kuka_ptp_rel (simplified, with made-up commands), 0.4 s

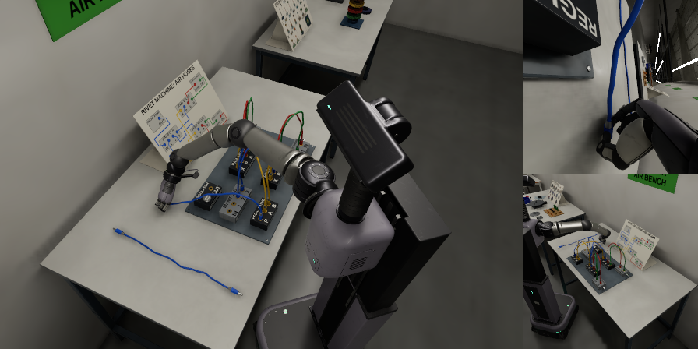R joints 98 64 29 57 10 -46 -145, 505 -453 6, 40 -15 -90, 34 94 0, 2, tips 15 28 90, 15 49 92, 6 36 58, -8 34 52. Torso joints 821. Base. Camera 417 399 1118, -21 -62 -76, -96 28 4

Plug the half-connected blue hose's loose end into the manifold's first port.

PTP_REL {A1 10.40, A2 1.96, A3 -5.42, A4 5.20, A5 -6.30, A6 0.76, A7 5.09}
GRIP(0.0)
SET_middle({middle_x 0.0, middle_y 0.1, middle_z -3.3})
SET_ring({ring_x 0.0, ring_y 0.0, ring_z -2.3})
